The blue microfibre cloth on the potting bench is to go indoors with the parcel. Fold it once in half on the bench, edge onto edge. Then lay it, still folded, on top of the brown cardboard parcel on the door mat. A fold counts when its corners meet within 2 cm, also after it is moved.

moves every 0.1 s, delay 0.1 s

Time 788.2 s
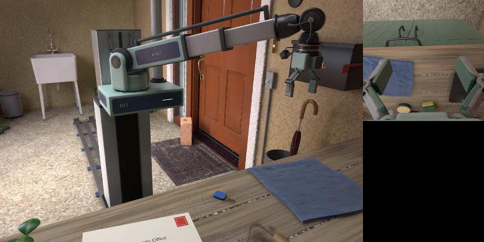C520 R599555460500600500590500544096e578504473

hold
R496499496500501500500
R490497489500503500500
R479493478500505500500
R470490467500507500500
R463487460500509500500
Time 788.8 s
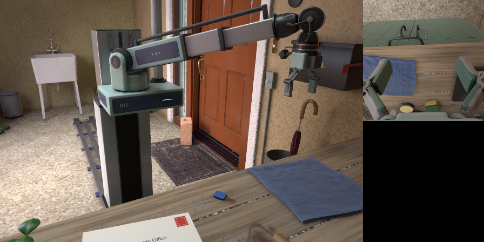C520 R596555458500600500591500542096e575503471

R460486457500510500500
R464488461500509500500
R470490468500507500500
R481494479500505500500
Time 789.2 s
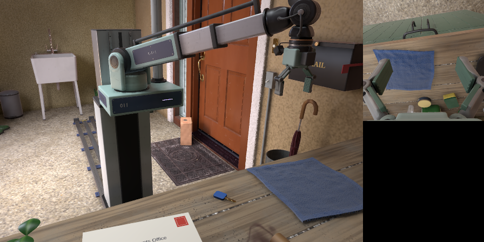C520 R584550444500600500595500532096e565500459

R490496489
R496499496
hold
hold
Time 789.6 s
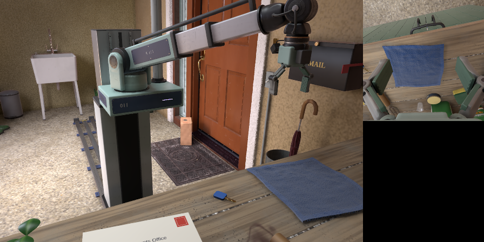C520 R579549439501600500596499528096e561498454

hold
R505508497500500500491
R511518493500500500472
R520533487
R527544483500500500460
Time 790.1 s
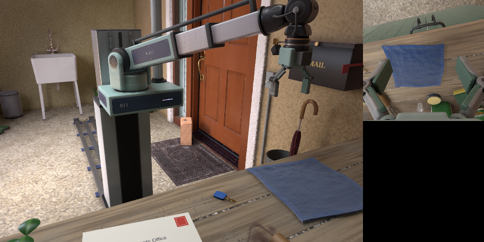C520 R580551438500600500596500528096e562500454

R531551481500500500461
R532554479500500500466
R532554479
R531552480499500500485
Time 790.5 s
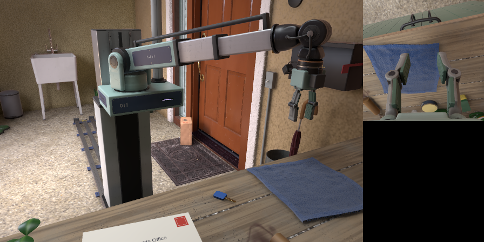C520 R590566432500600500596500528036e571513448

R526544483
R520534487
R512520492
hold
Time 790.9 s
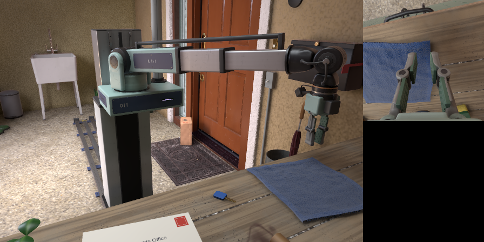C520 R599581427500600500596500528021e580526443

hold
hold
hold
R499510501500497500500
R499519501500494500500
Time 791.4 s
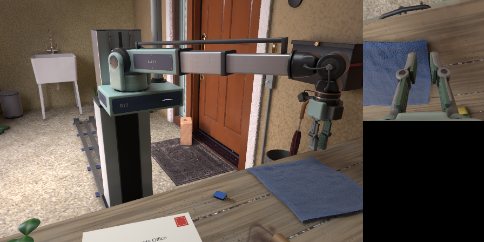C520 R600584426500600500596500528021e581528442

R499525502500493500500
R500524501500494500500
R500520501500496500500
R500517500
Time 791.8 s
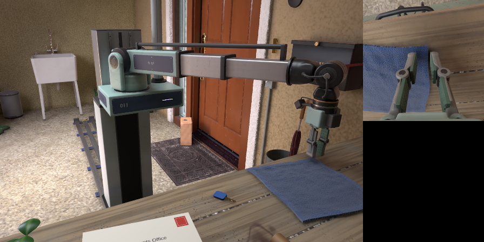C520 R600590426500600500594500534021e581534442

R500511500
hold
hold
R500503500
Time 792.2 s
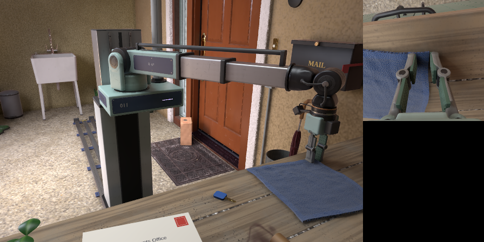C520 R600594426500600500593500536021e581538442

R500504500
hold
hold
R499503500501500500495
R498503499501500500490
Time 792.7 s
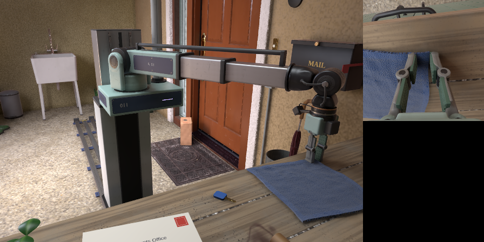C520 R600594426500600499593500536021e581538442

hold
R498503499500500499497
R497503499
R497502499500500500495
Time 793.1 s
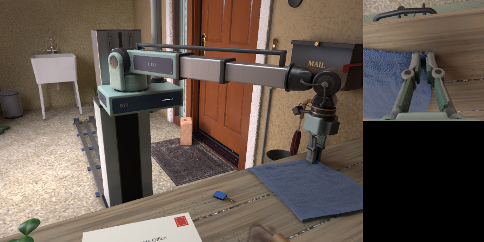C520 R599595426500600500593500536006e580538442

R497502499
R497502499
R497502499
R497501499
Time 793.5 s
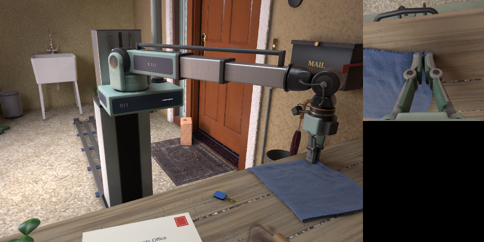C520 R599595426500600500593500536003e580538442

R497494499
R496484498
R490471497
R482462495
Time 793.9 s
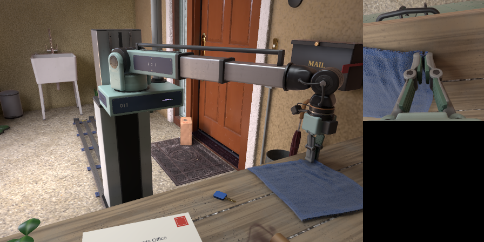C520 R598593425500600500593500536003e579537442

R472459493500499500500
R465460491
R460465490500498500500
R457469489
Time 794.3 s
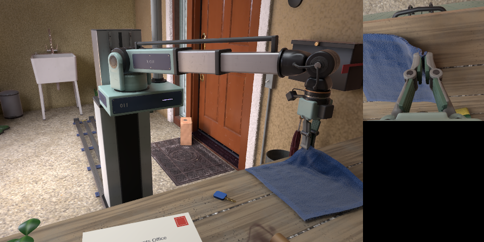C520 R590581423500600500593500537003e572526440

R461476490
R468481491
R480489495
hold
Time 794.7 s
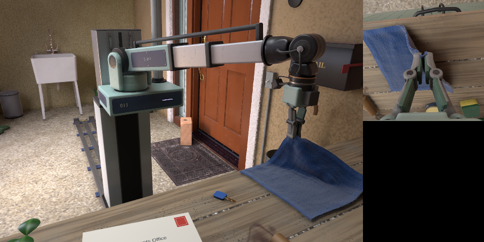C520 R578571420500600500593500538003e560518437

hold
hold
hold
hold
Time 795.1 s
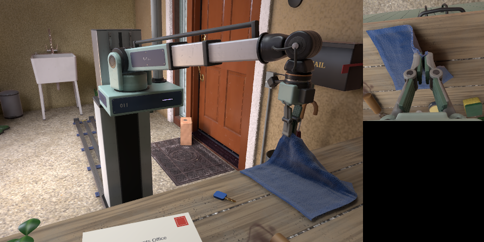C520 R575570419500600500593500538003e558517437

R491503498500498500500
R481507496500496500500
R467512494500493499500
R458516493500491499500
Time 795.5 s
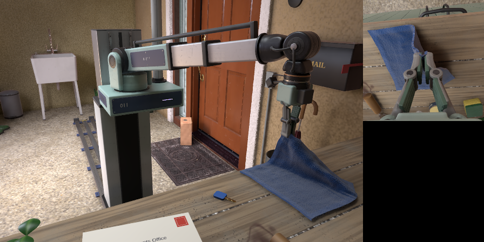C520 R573571418500600500592500539003e556517436

R453519492500490500500
R453522493500491500500
R457525493500494501500
R463527494
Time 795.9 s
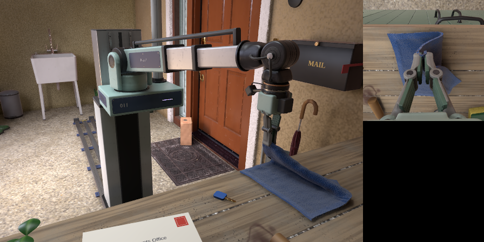C520 R559577416500600500588500548003e543523435

R472528495
R479527496
R488525498
R494523499500500500510
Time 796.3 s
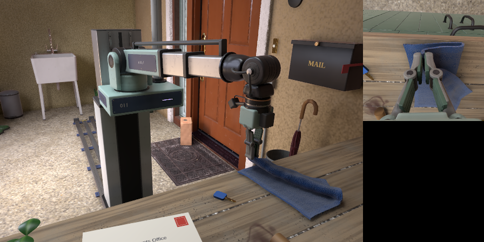C520 R548586414500600500586500550003e534530434

R498516500500499500509
hold
hold
hold
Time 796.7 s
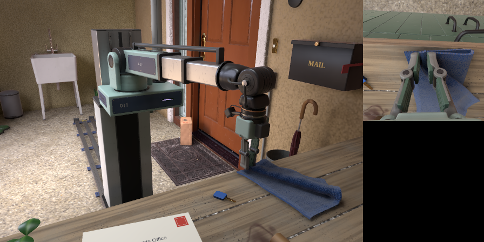C520 R547592413500600500586500551012e532535434

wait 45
R500500500500500500512
hold
hold
hold
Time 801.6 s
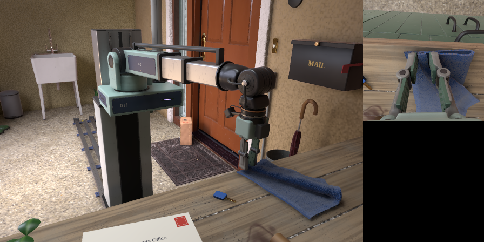C520 R547592413500600500586500551025e532535434

R500498500
R500491500
R500482500
R500476500
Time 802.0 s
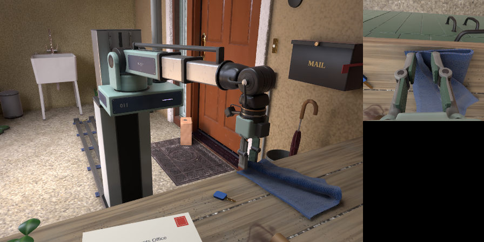C520 R547590413500600500586500551024e532535434

R500475500
R500482500
hold
hold
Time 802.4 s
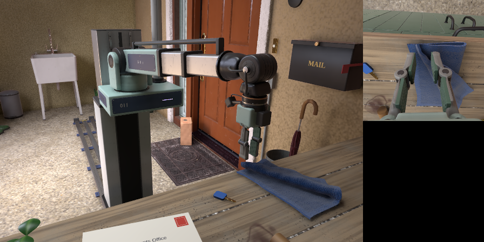C520 R547583414500600500586500551024e532528434

R500499500
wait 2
R511500497500496500500
R522500493500490500500
R536501487500484500500
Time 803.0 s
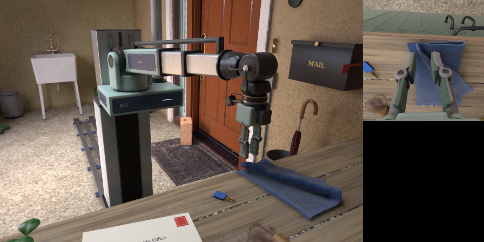C520 R547583413500600500586500552024e533528433

R545501484500479500497
R550501482500477500500
R552501482500476500500
R553501482500476500500
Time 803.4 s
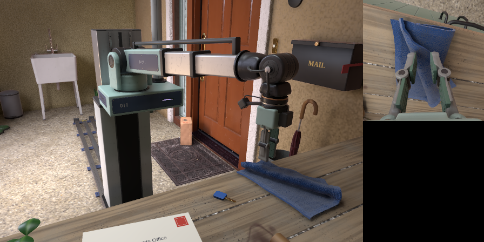C520 R560583409500600500573500568021e545528428

R553501482500475499500
R553501482500475499500
R551501483500476499500
R545501485500479500500
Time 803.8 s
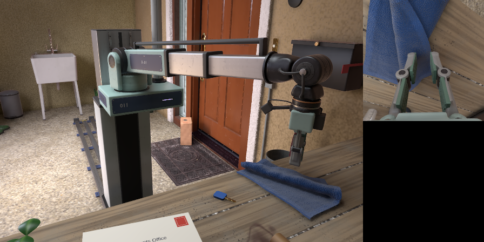C520 R578583404500600500551500586021e561528422

R537501488500483500500
R523501492
hold
R503500499
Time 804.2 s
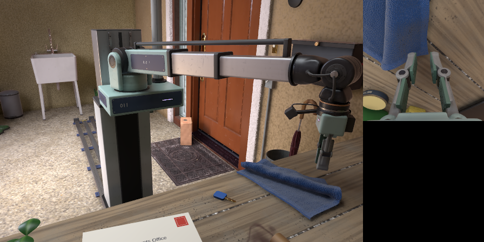C520 R591583399500600500532500595021e574528417

hold
hold
R500509501500499500500
R499519501500498500500
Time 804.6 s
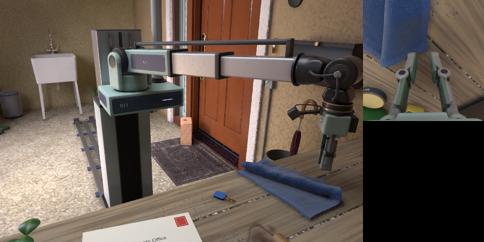C520 R592583399500600500532500595021e575528417

R499527501500497500500
R499527501
R499523501
R500518501500499500494
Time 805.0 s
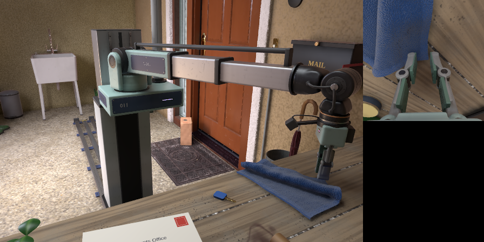C520 R592591399500600500529500596021e574534417

R500511499
R500505498500500500489
R499503497
R499502497500500500497
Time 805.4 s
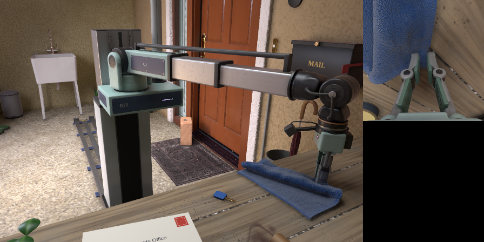C520 R591594399500600500529500596010e574538417

R499502497
R499502497500500500495
R499503496
hold
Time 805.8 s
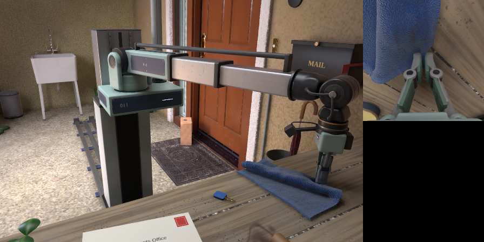C520 R591594399500600500529500596003e574538417

R499502497
hold
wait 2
R499495498
R498486497500502500500
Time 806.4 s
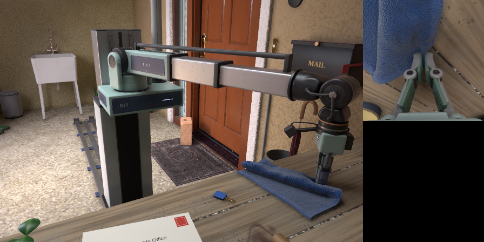C520 R591594398500600500529500596003e574538416

R494474494500506500500
R489464491500511500500
R484460487500516500500
R481460482500519500500
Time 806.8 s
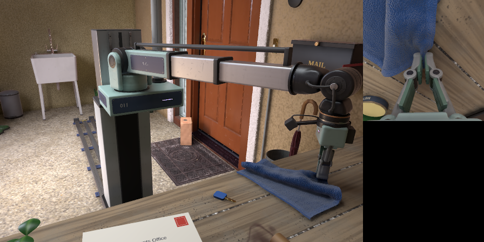C520 R589588396500600500534500594003e573532415

R478463479500520500500
R477468477500521500500
R478474478500519500500
R482480482500516500500
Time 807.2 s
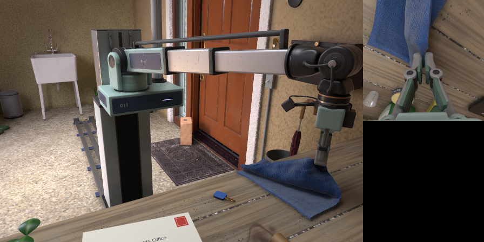C520 R583575390500600500553500585003e567521409

R489487489
R494493494500505500500
hold
hold
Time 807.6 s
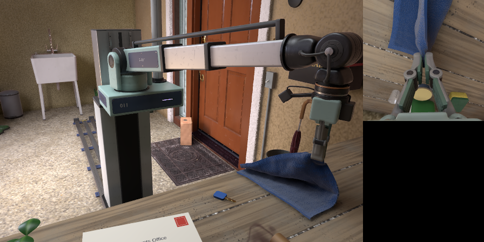C520 R578570385500600500564500577003e563516405

hold
hold
R497505494500506500500
R493509488500513500500
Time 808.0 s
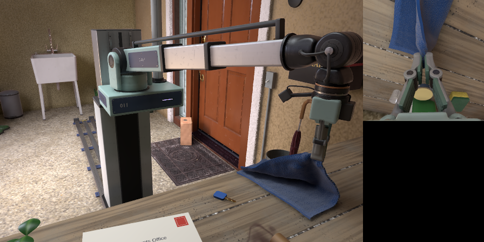C520 R578570385500600500564500576003e563516405

R490514481500519500500
R488515479500521500500
R488516478500522500500
R488518478500521500500
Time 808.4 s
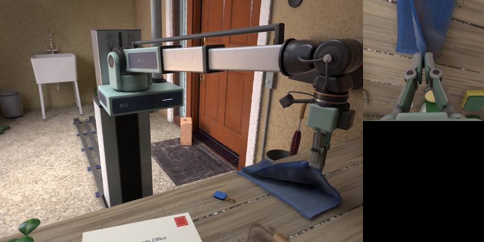C520 R576574380500600500576500565003e561519400

R489523479500516500500
R490528480
R491530484
R494529488
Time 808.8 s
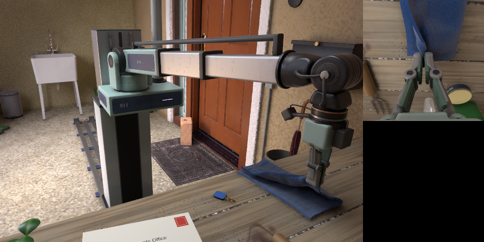C520 R572581373500600500587500549003e558525393

R496527493
R498523497500500500510
R499515499500500500509
R500508500
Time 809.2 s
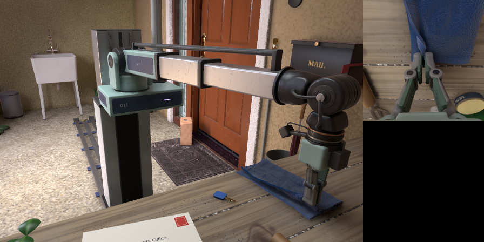C520 R570590370500600500588500548003e556533391

hold
R500500500500500500512
hold
hold
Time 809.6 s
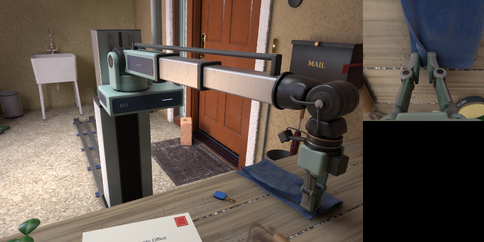C520 R570592370500600500588500548012e556535390

R500500500
R500499500
R502495499
R503490498
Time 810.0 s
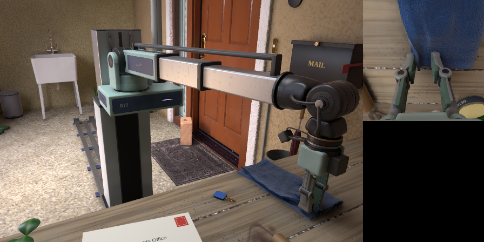C520 R570591370500600500588500548024e556535390

R504487498
R504487498500500500497
R503497498
R502507498
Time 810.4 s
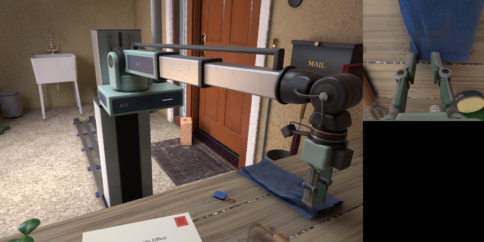C520 R572588369500600500588500548024e557532390

R499515498
R497517498
R495515498
R495513498
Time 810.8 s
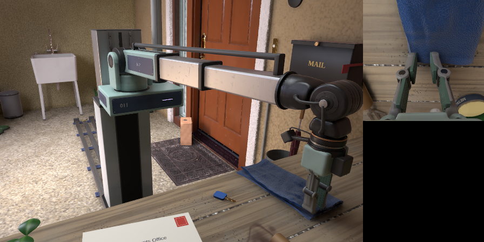C520 R571592369500600500588500548021e557535389

hold
R498505499500500500495
R500504500
R501503500500500500490
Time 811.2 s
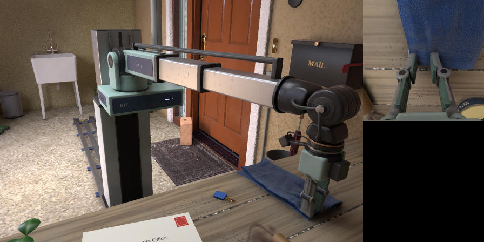C520 R570594368500600500587500548017e556537389

R503503501
R503503501
R503503501
R502503501500500500511
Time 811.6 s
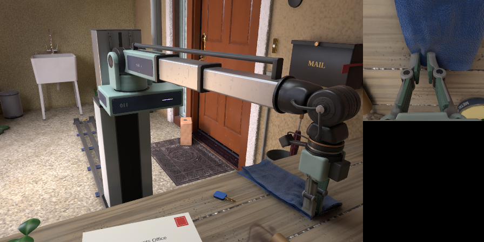C520 R571594368500600500587500548011e557537389

R502499500
R501496500
R501495500
hold
